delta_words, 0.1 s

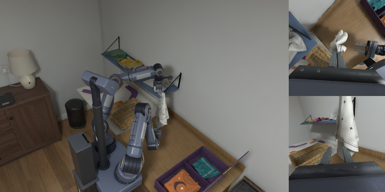R 139 1194 1228, 13 4 99, 99 0 -13, 34. L 167 954 1337, 16 98 12, -12 14 -98, 2. Base. Camera 1445, 3 60 80, 100 -4 0

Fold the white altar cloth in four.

R right 0 L right 0 close 1 B500500500
